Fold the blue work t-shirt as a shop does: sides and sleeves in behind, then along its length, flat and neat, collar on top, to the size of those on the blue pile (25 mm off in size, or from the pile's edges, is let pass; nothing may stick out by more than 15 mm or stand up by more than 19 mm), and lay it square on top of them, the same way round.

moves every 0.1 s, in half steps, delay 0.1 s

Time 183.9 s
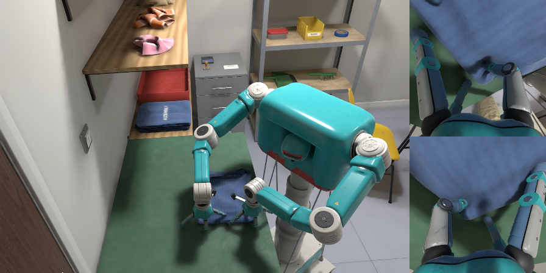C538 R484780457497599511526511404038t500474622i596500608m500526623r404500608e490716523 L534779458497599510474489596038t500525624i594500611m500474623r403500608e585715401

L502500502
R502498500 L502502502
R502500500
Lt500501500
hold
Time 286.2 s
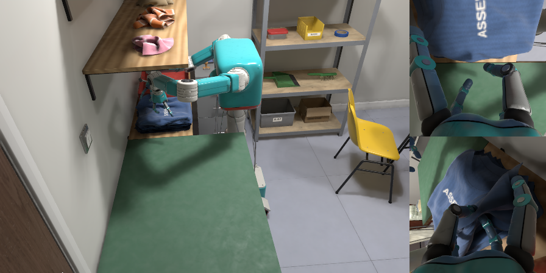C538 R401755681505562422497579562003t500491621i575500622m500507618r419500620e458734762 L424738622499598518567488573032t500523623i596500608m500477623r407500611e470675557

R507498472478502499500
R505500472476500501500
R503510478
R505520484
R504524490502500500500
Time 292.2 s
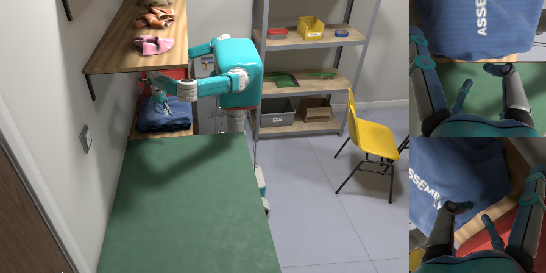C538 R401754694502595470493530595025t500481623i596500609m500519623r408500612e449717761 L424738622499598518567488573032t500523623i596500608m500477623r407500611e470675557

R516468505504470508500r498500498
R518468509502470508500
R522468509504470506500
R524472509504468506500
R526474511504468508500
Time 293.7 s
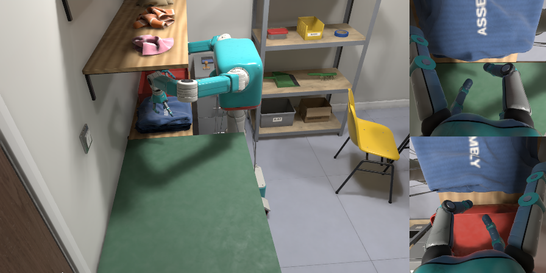C538 R419739702501598482426513566029t500479623i597500608m500521623r403500608e450710771 L424739622499598518567488573032t500523623i596500608m500477623r407500611e470675557

hold
hold
L502502502498494498500t500505500m500495500
L502508506498486498500
L502514508498478498500m500496500
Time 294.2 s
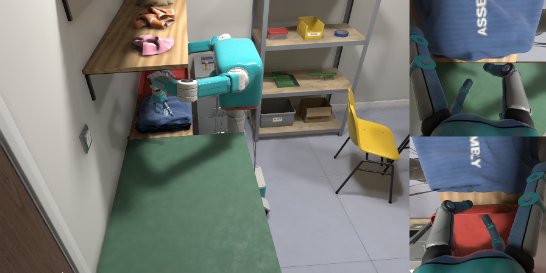C538 R419739702501598482425513565029t500479623i597500608m500521623r403500608e450710771 L424739622499599517566488574034t500524623i596500608m500476623r407500611e469675557

L502520510498472496500e489498514
L502524512496466494500
L502524512496464494500
L502526512496464494500
L502526512496464496500
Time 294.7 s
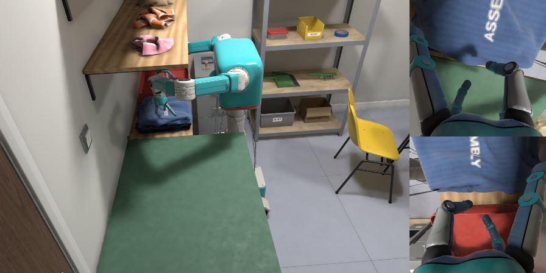C538 R419739702501598482425513565029t500479623i597500608m500521623r403500608e450710771 L424746625499599514542487590042t500528623i596500608m500472623r407500611e466676561

L501522514496466496500
L502520510496470496500
L502518508498476496500
L502512506498482498500
hold
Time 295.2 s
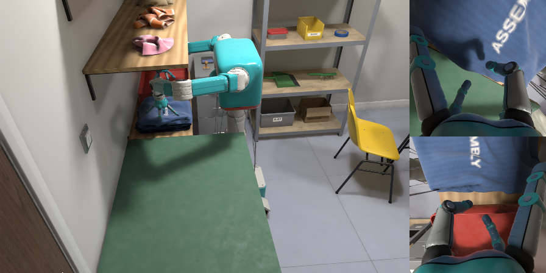C538 R419739702501598482425513565029t500479623i597500608m500521623r403500608e450710771 L424753628500599511513489599042t500528623i596500608m500472623r407500611e463678565

L502498502500498500500
hold
hold
L500510500500498500500
L500522502500494500500
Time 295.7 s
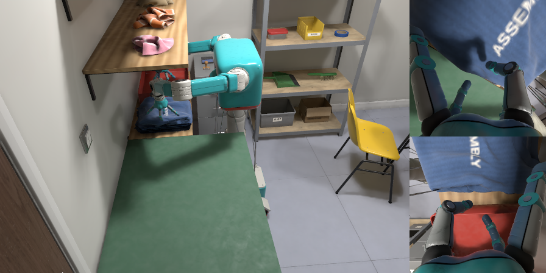C538 R419739702501598482425513565029t500479623i597500608m500521623r403500608e450710771 L424754628500599510509490599042t500528623i596500608m500472623r407500611e462679565

R502498500 L502526502500492500500
L502526502500492500500
L502526504500492500500
L500524504500492500500
L500514502
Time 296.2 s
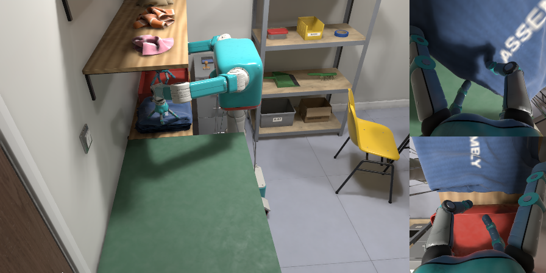C538 R419739702501598482425513565029t500479623i597500608m500521623r403500608e450710771 L423762629500599510501490599042t500528623i596500608m500472623r407500611e461683567

hold
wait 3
L502498500
L502500500
hold
hold
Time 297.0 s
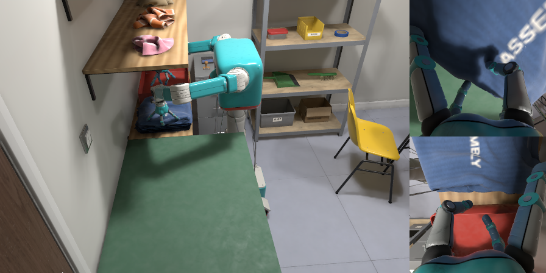C538 R419739702501598482425513565029t500479623i597500608m500521623r404500608e450710771 L423763629500599510500490599041t500527623i597500608m500472623r407500611e461684567

L502498500t500501500
L502500500
hold
hold
L502500500
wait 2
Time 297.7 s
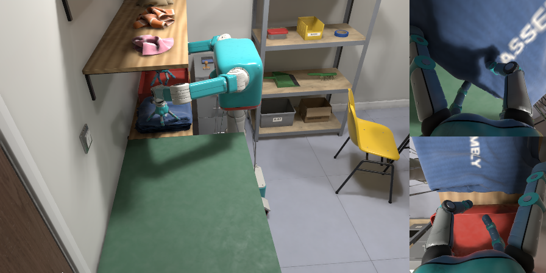C538 R419739702501598482425513565029t500479623i597500608m500521623r403500608e450710771 L423764629500599510500490599041t500527623i597500608m500472623r406500611e461684567

Lt500501501i499500501
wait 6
L500500502
L500502504i499500500
L502502506t500502500
L502500506
L502500506
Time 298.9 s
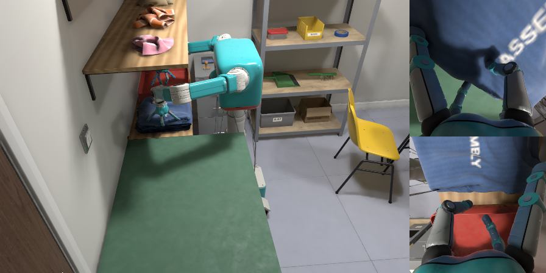C538 R419739702501598482425513565029t500479623i597500608m500521623r403500608e450710771 L423764630500599511500489599041t500527623i595500609m500472623r406500611e460685568

L502500508t500503501i499500501
L502502508
L500500508t500504502
L502500506
L502502504t500505502i500500501r497500497
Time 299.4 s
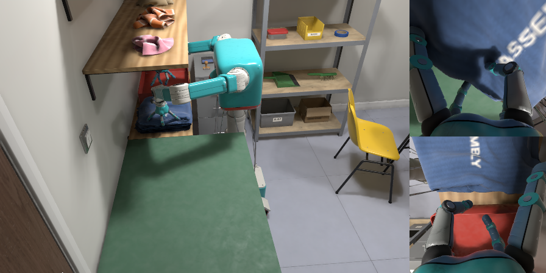C538 R419739702501598482425513565029t500479623i597500608m500521623r404500608e450710771 L423765631500599510500490599040t500526622i595500609m500472623r406500611e460685569

Lt500506502
hold
hold
Lt500507502i500500499
Li500500499
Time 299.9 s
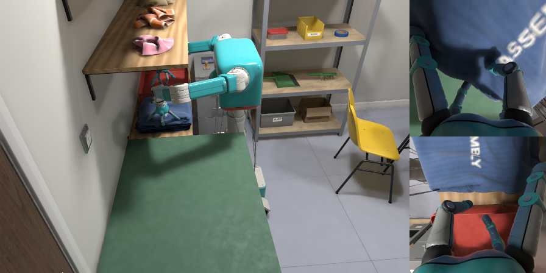C538 R419739702501598482425513565029t500479623i597500608m500521623r403500608e450710771 L423765631499599511500489599040t500526623i596500609m500472623r406500611e460685569

Lt500508502i501500499
hold
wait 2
Lt500498501m500506500
Lt500496501
Lt500496501
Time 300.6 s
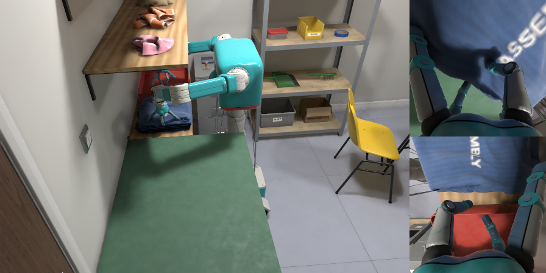C538 R419739702501598482425513565029t500479623i597500608m500521623r403500608e450710771 L423765631499599511500489599038t500525623i597500608m500474623r406500611e460685569

Lt500496500m500506499
Lt500495500m500506500
Lt500495500
Lt500495500m500505500
Lt500500499m500506500
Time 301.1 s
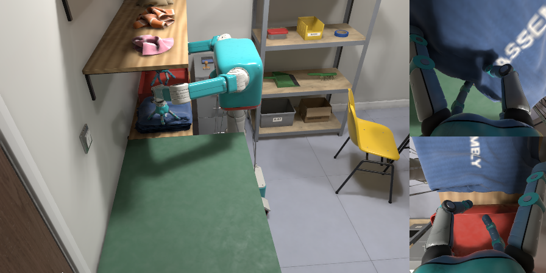C538 R419739702501598482425513565029t500479623i597500608m500521623r403500608e450710771 L423765632499599511500489599026t500520623i597500608m500481624r406500611e460685569

L502502498t500501500m500506500
Lm500507500
L502500498m500507499
Lt500495498i499500501m500509496r498500498
L502502500t500484493i495500504m500521487r500500499
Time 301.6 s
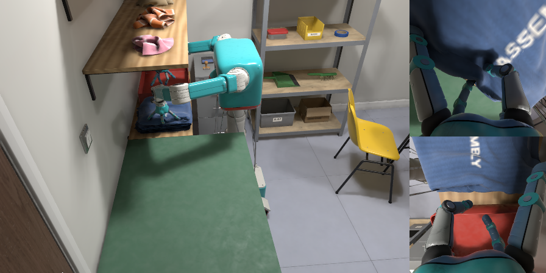C538 R419739702501598482425513565029t500479623i597500608m500521623r403500608e450710771 L423765632499599511500489599020t500521623i597500608m500488624r406500611e460685569

Lt500476487m500530476r502500502
Lt500477486i495500504m500528476r504500503
Li495500504m500525478r504500503
L502502498i495500504m500525479r504500503
Li495500504r505500504
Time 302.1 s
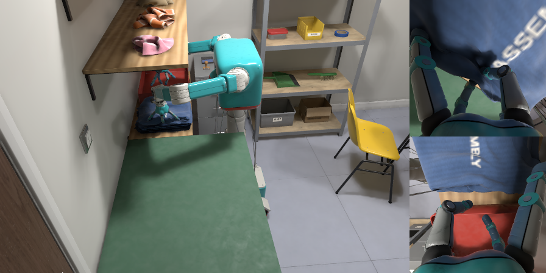C538 R419739702501598482425513565029t500479623i597500608m500521623r404500608e450710771 L423765632499599511500489599004t500514621i592500612m500496619r411500615e459685569

Li495500504
Li495500504r503500502
Li495500504
Li494500504
hold
hold
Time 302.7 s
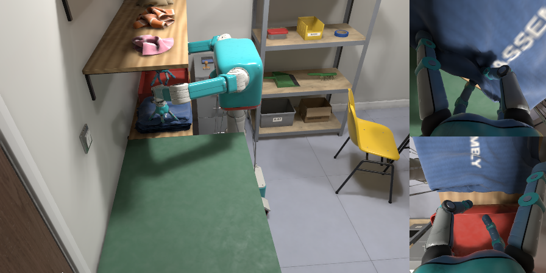C538 R419739702501598482425513565029t500479623i597500608m500521623r404500608e450710771 L423765632499599511500489599004t500514621i589500615m500496619r417500619e459685569

Li494500504
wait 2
L502494500504500498500
L502484500512500498500
L502476502518500499500i494500504
L502472506522500499500
L502474510528500499500i496500502
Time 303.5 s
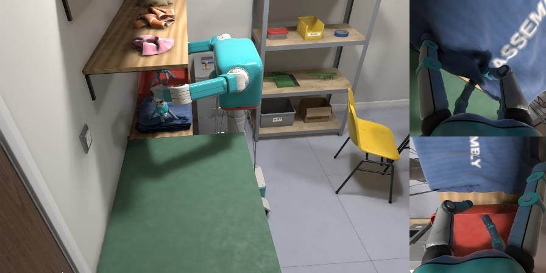C538 R419739702501598482425513565029t500479623i597500608m500521623r404500608e450710771 L423762632500598518500482598003t500514621i585500617m500497619r417500619e461685566

L502480510532500499500
L502482508536498499500i498500501
L502484508536498501500i497500501
L500486510536500501500i497500502
L500488512536500501500i497500501
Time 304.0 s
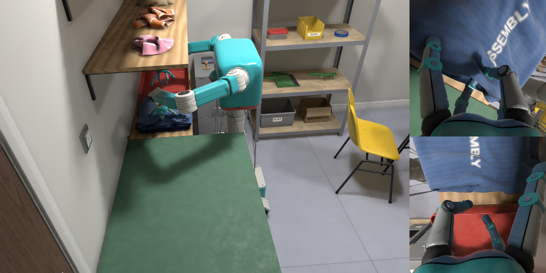C538 R419739702501598482425513565029t500479623i597500608m500521623r403500608e450710771 L423757635500588547499453588003t500515621i580500620m500498618r417500619e468691556

L500492512536500501500i497500501
L501494514536500499500i499500500
L501498516536500499500i498500501
L501502520536500501500
L501506518536500501500m500522481
